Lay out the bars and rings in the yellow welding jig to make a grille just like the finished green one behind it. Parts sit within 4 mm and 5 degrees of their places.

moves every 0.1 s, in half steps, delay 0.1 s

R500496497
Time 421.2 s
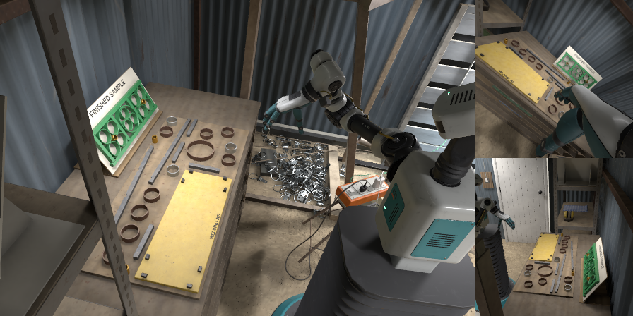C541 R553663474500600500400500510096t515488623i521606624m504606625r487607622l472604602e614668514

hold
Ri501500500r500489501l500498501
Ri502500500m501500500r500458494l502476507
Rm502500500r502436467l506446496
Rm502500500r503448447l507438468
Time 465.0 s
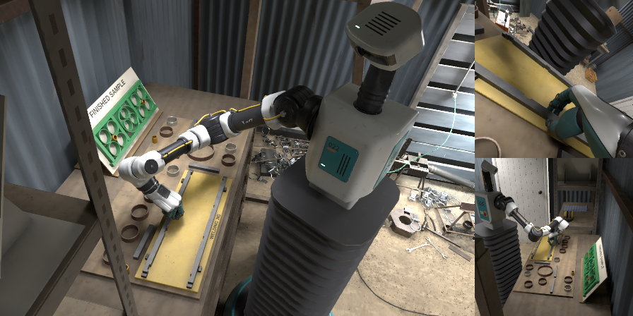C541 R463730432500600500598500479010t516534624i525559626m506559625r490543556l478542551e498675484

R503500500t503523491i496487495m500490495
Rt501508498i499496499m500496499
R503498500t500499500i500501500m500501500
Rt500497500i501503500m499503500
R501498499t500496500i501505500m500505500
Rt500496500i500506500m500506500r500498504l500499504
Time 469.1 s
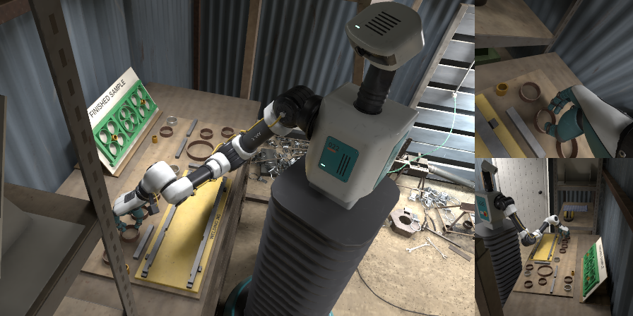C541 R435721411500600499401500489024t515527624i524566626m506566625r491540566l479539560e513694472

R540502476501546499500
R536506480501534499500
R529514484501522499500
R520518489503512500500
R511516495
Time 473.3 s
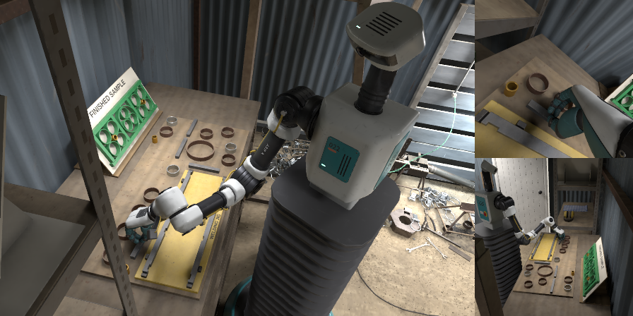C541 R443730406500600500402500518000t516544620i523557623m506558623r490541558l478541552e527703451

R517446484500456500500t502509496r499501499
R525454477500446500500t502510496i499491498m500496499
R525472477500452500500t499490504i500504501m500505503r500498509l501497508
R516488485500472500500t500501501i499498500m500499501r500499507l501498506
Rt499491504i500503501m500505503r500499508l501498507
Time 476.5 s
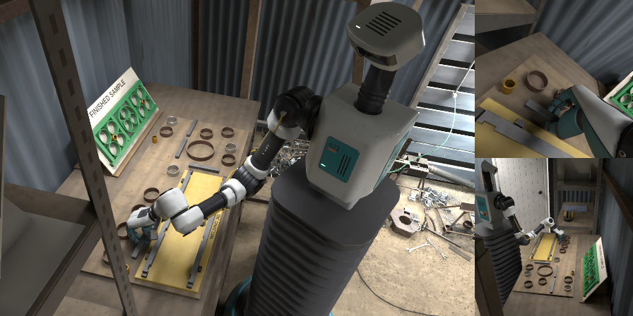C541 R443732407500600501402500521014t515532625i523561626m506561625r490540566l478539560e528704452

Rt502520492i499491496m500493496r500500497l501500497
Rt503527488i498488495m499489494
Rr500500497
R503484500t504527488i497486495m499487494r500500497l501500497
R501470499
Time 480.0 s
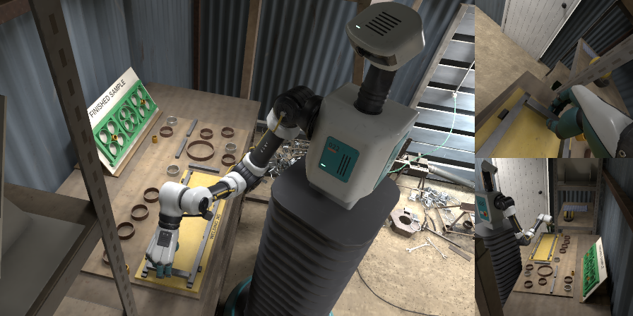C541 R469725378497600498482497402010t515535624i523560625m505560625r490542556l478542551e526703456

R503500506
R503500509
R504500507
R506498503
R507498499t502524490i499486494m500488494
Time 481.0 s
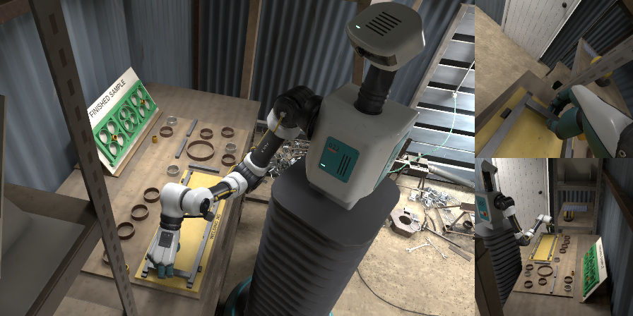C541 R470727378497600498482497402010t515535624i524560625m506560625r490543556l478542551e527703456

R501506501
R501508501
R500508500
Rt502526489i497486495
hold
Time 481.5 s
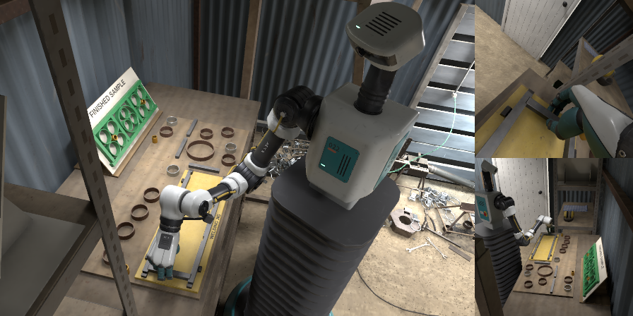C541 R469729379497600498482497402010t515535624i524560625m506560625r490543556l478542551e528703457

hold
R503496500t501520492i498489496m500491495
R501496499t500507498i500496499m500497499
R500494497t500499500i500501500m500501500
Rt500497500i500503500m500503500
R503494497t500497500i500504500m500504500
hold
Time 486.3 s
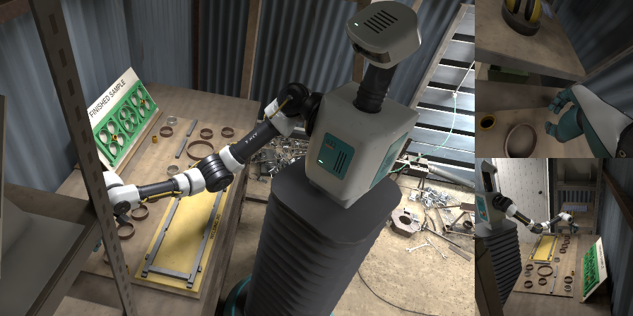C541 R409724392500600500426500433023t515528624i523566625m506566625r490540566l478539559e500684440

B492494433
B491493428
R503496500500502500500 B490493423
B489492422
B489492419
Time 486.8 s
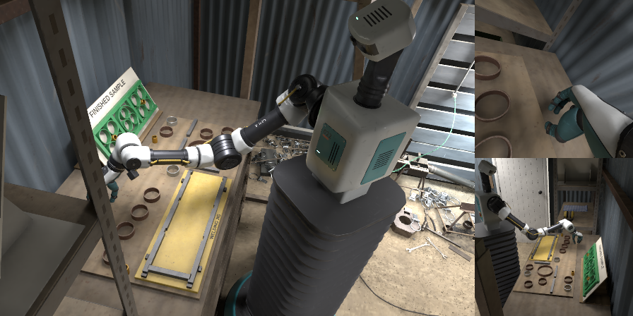C541 R409724443500600500411500454023t515528624i523566625m506566625r490540566l478539559e508684467

B489492418
B489492417
B490492419
B490493421
B490493425
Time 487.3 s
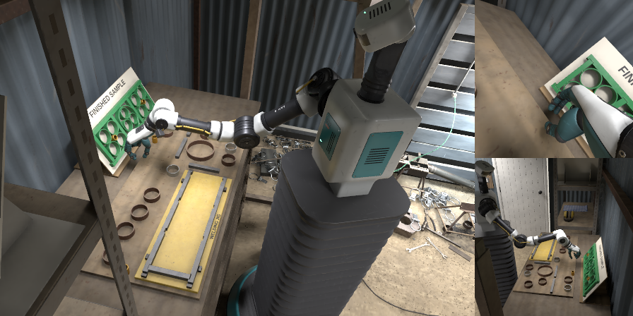C541 R426724503500600500401500483023t515528624i523566625m506566625r490540566l478539559e528684496

B491493430
B492493436
B492494442
B493495450
B495496458
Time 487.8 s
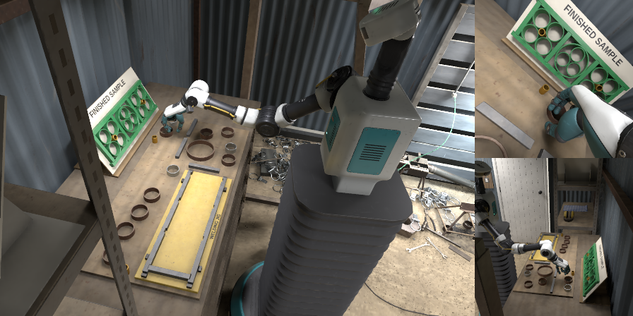C541 R453724547500600500400500508023t515528624i523566625m506566625r490540566l478539559e550684514

B496497467
B497498475
B498498484
hold
hold
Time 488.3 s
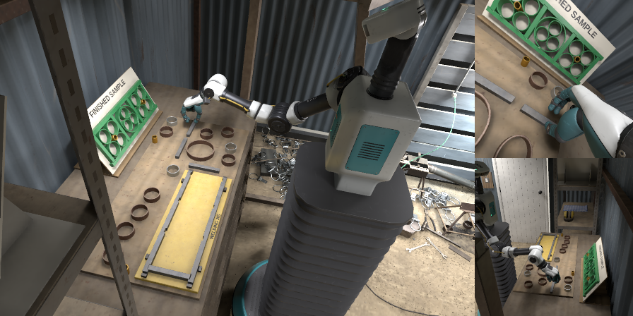C541 R468724564500600500402500520023t515528624i523566625m506566625r490540566l478539559e561684521

hold
hold
hold
R503496497
hold
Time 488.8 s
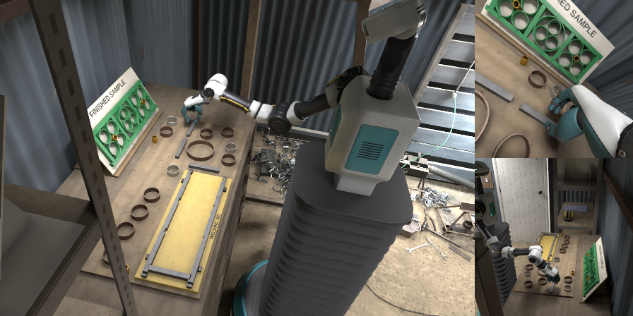C541 R469724564500600500402500520023t515528624i523566625m506566625r490540566l478539559e561684521

hold
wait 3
R500502497
R500516497
R500528497
R502534496
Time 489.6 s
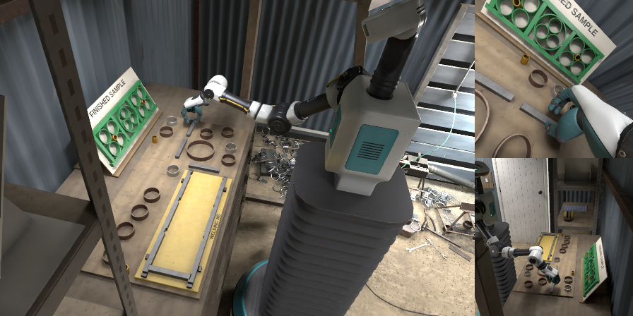C541 R468726564500600500402500520023t515528624i523566625m506566625r490540566l478539559e561684520

R502528496
R502518496
R501508499t500503500i500496500m500496500
hold
R501498499i500496500m500496500
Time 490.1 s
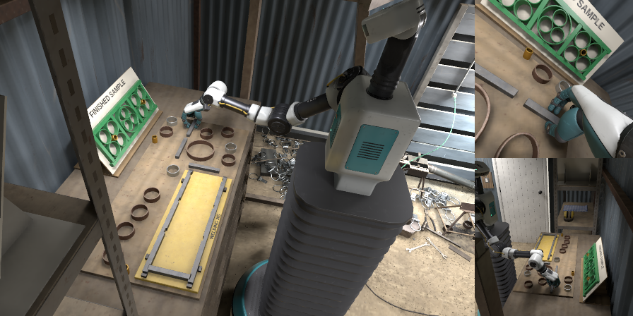C541 R468732564500600500402500520020t515529624i523564625m506564625r490540566l478539559e561684519

Rt500503500i500496500m500496500
Ri500496500m500496500
Rt500503500m500496500
Rt500504499i500498499m500498499
R503494494500498500500t501516495i499493497m500493496r500500498l501501498
R502482487500492500500t503527489i498487495m499488494r500500497
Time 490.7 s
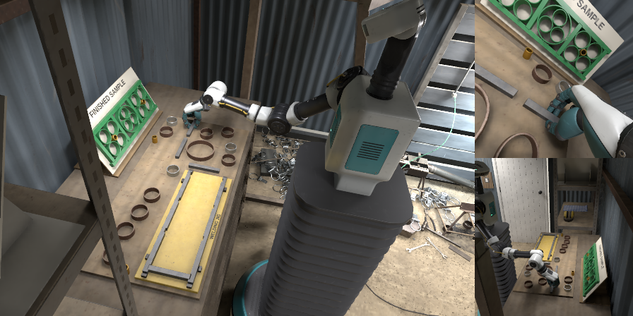C541 R468732564500600500402500520013t515532624i524560625m506560625r490540566l478539559e560684519

R498464477500484500500t503528488i497486494m499487493l501501497
R493440457501472501500t503528488i497485494m499486493r500500497
R489428436500464500500r500500497l500500498
R487436416500460500500l500500498
R486452403500458500500r500500497l500500498
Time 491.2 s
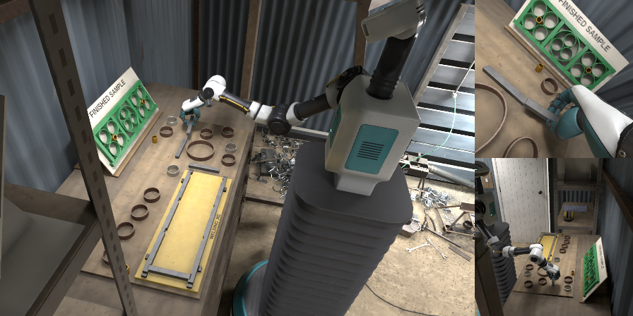C541 R467722555500600500400500500010t515534624i523559625m506559624r490540561l479540555e560684519

R485474396500458500500
R483486395500458500500t503526489i498486495m499487494r500501497l500501498
R483494395499458501500
R483494395499458501500t502525490r500501498l500501498
R483494398500460500500t502524490m499488494r500501498l500501498
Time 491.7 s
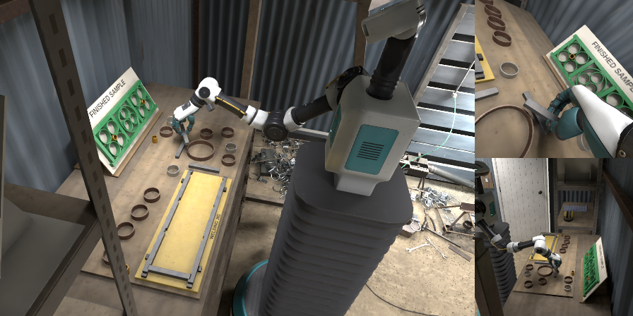C541 R462718530499600500406499465010t515534624i523559625m506559625r490541558l478541553e556685510

R483494395500460500500i498487495m499488495
R485494396500460500500t502523491r500501499
R485496396499458499500i498488495m500489495r499501499
R483494398499458499500
R485494402500460500500t502521492i498488496
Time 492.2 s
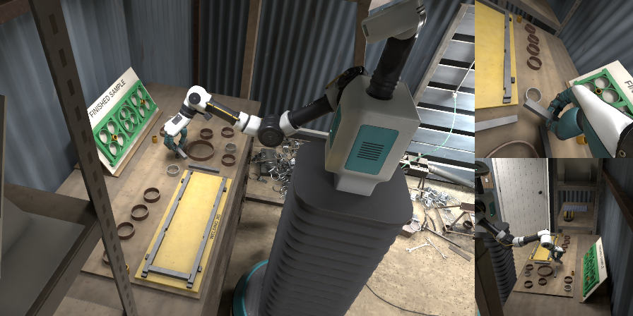C541 R458718505500600500425500434010t515534624i524559625m506559625r490542556l478542551e549683497

R486496412499462501500i498489496r500501500
R490498422499464501500
R493506440500472500500m499490495
R494514456500482500500t502520493
R497514473500490500500
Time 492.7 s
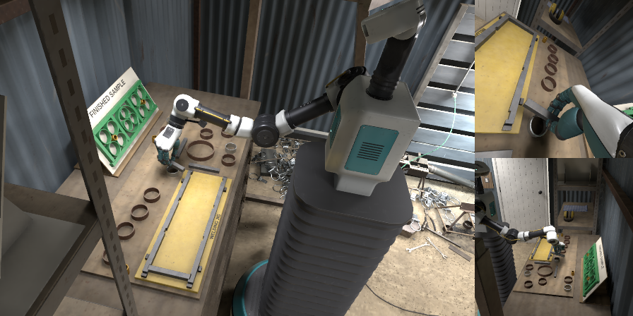C541 R455720486500600500446500416010t515534624i524559625m507559625r490543556l478542551e541676488

R499508484
hold
Ri498490496
hold
Rt502521492
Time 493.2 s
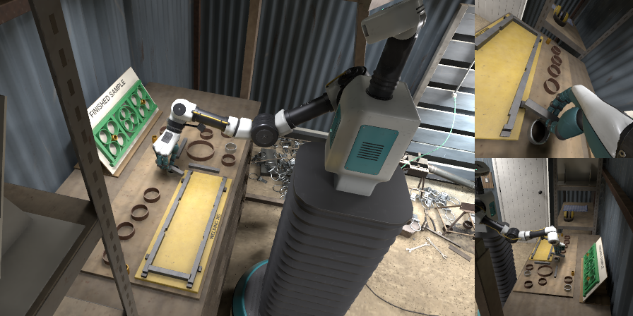C541 R454722484500600499449499414010t515533624i523559625m507559625r490543556l478542551e540675486

Rt502522492i499489496
B498502504
Rt503523491m499489495 B490507516
B480513533
Rt503522491 B471519549
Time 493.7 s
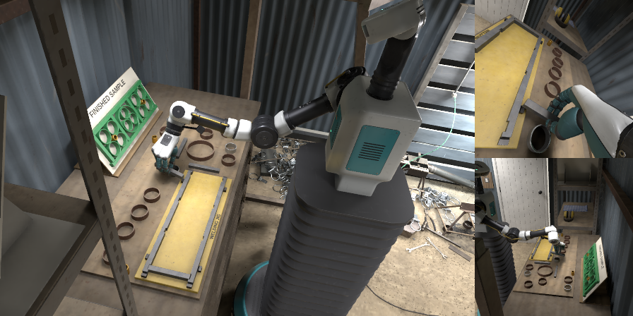C541 R455723474500600499453499412010t515533624i524559625m506559625r490543556l478542551e542675480

B464523560
B460525566
B460525566
B464523560
B470519550
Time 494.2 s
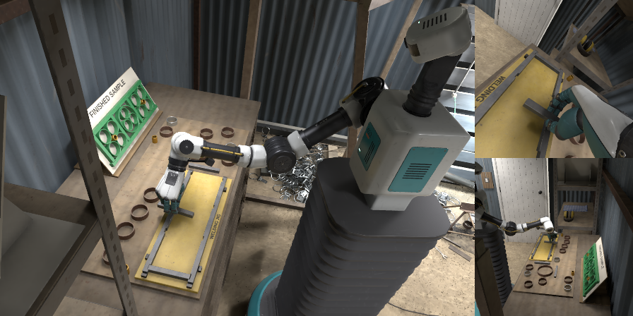C541 R469722428500600500473499404010t516534624i524559625m506559625r490543556l478542551e550675455

B479513535
B490506516
hold
hold
hold
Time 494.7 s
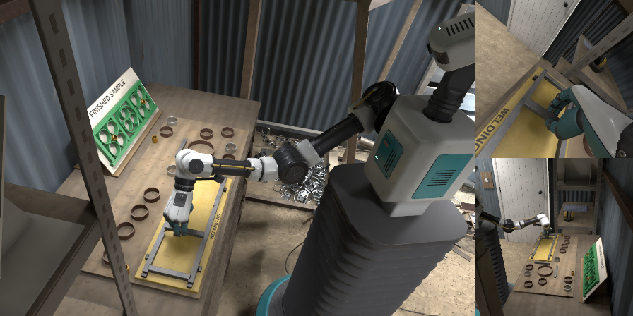C541 R476722412500600500481500402010t516534624i524559625m506559625r490543556l478542551e556674443

hold
hold
hold
hold
hold
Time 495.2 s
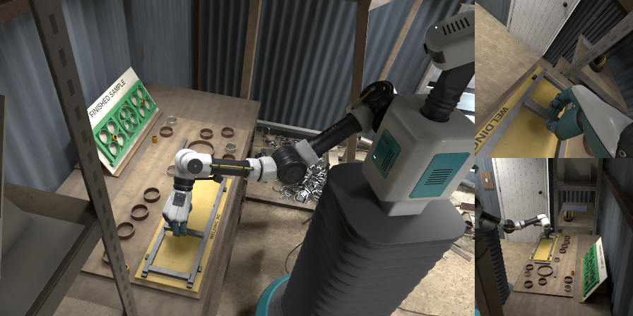C541 R476722411500600499481499402010t516534624i524559625m506559625r490543556l478542551e556675443

hold
hold
hold
hold
hold
hold
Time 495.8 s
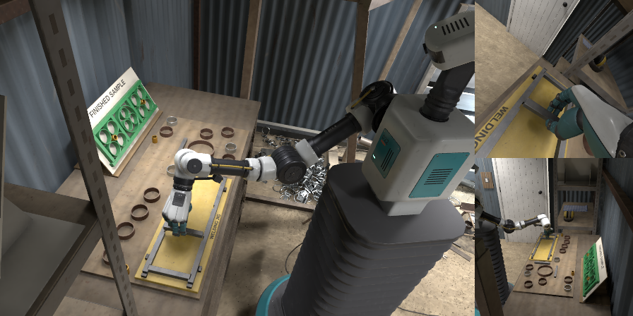C541 R476722412500600499481499402010t516534624i524559625m506559625r490543556l478542551e556675443

hold
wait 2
R503500500497500497500
R503506500496498496500
R501510499496498496500
R502510496
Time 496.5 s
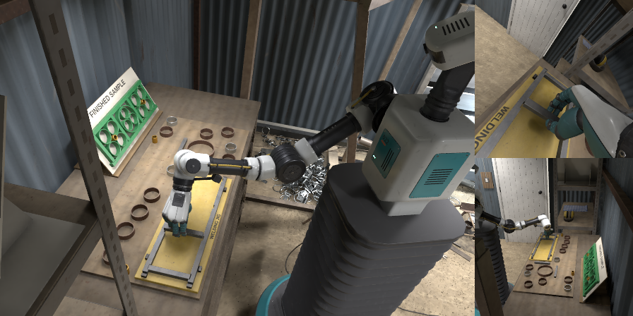C541 R476724412502600498481498402010t516534624i524559625m506559625r490543556l478542551e555674444

R503508497
R504506499
R504502502
R504502504
R504502507
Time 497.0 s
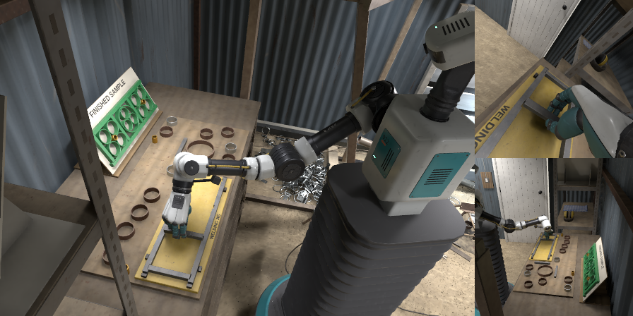C541 R476726412502600497482497402010t516534624i524559625m506559625r490543556l478542551e554673444

R505502509
R506494503i497488496
R507494502
R506496497
R504496496
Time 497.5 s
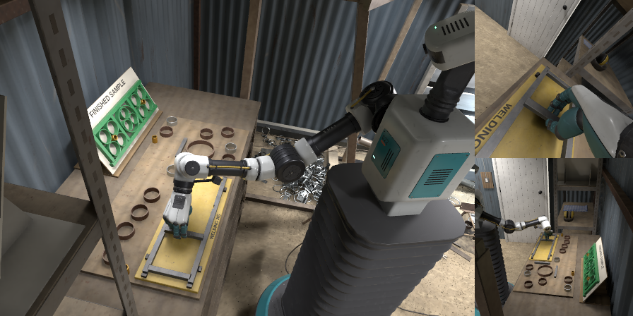C541 R476727412503600497482497402010t516534623i523560626m506559625r490543556l478542551e555675445

R503498494
R502500493
R502502496
R501504499
R500506500t502521492
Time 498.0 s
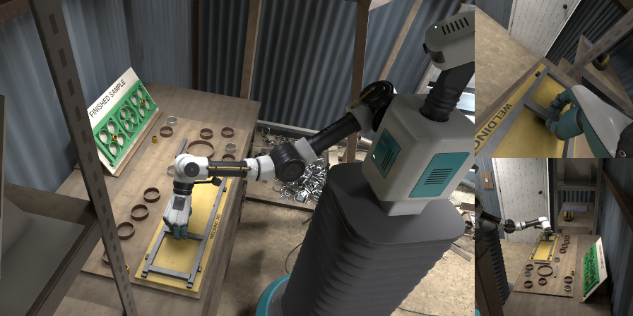C541 R476728412503600497481497402010t516534623i523559626m506559625r490543556l478542551e555674444

R500506500
hold
hold
hold
Rt501510497i499494498m500495498
Rt500499500i500499500m500499500
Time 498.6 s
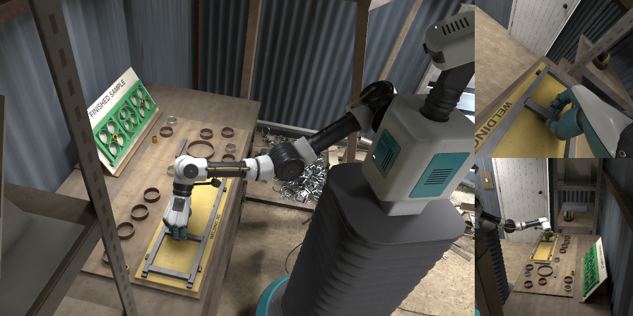C541 R476729412503600497482497402010t515534624i523559626m506559625r490543556l478542551e554673444

Rt500498500i500502500m500502500
Rt500497500i500504500m500504500
Rt500497500i500505500m500504500
Rm500503500
Rt500499500i500503500m500503500r500498502l500499502
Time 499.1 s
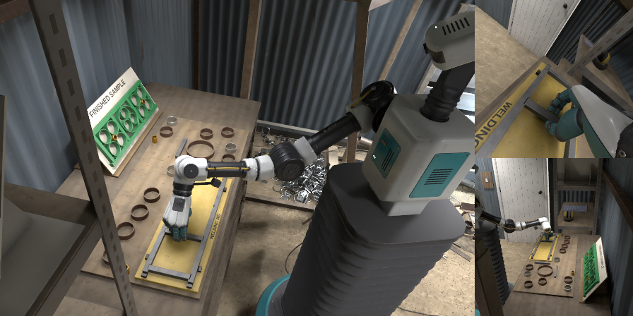C541 R476729412503600497481497402018t515530624i523563626m506563625r490543556l478542551e554673444

R503494500r500497504l500499503
R503482500r500498507l501498506
R504470507t500499501m500501500l501499504
R505460523r500500503l500500503
R510462546t500499500r500500502l500500502
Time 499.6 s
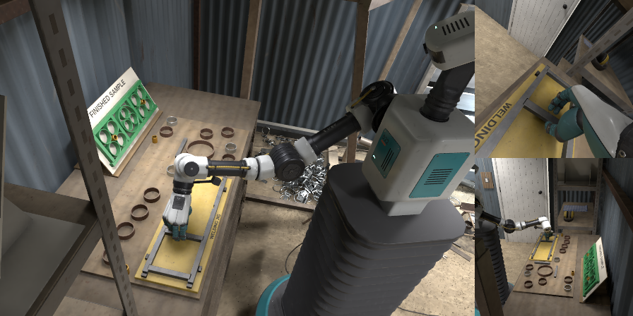C541 R476727413502600497482497402022t515528624i523566626m506566625r490541562l478540556e555674445

R512472571r500500502
R517486591503500500500r500500502
R515494604503502500500r500500502l501500501
R518498609
R517498608501500501500
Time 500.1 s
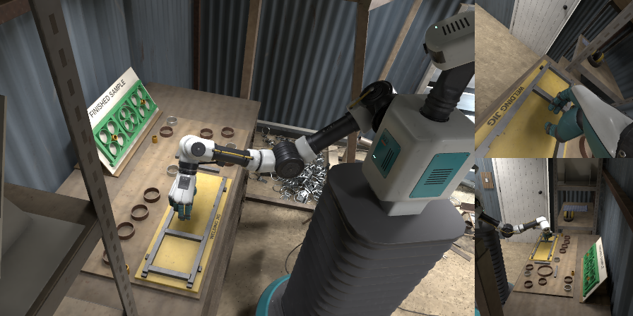C541 R478722431502600498481499402023t515528624i523566626m506566625r490540565l478540558e557680456

R516496611501500501500l500499501
R516496611
R518498609503502500500
R517498608
R518498609
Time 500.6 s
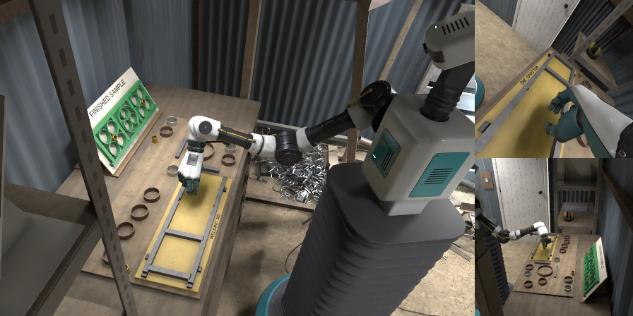C541 R482722459501600499480499402023t515527624i523566626m506566625r490540566l478539559e561683475

R518496609
R517496608501500501500
R514498597
R513502584
R512508565
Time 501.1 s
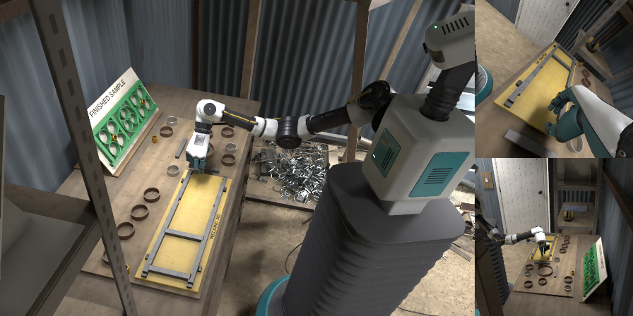C541 R485722486500600500480500402023t515527624i523566626m506566625r490540566l478539559e564679493

R510514548
R506514527
R504510513
hold
hold
